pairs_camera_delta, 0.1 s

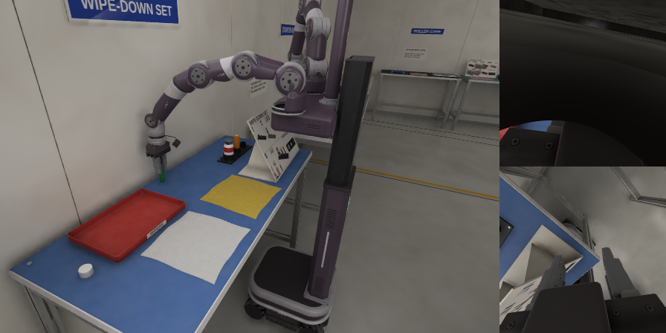R 238 -398 1593, -2 90 44, 87 -20 45, 53. L -385 11 1199, -3 90 44, 41 -39 82, 23. Base. Camera 608, 2 -90 -44

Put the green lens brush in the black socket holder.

R: position x=+0 y=+0 z=+0 | L: position x=+2 y=-9 z=-2 rotation rx=+0.1 ry=+0.1 rz=-0.1 grip=-23 | base forward=+0 left=+0 turn_left=+0.0
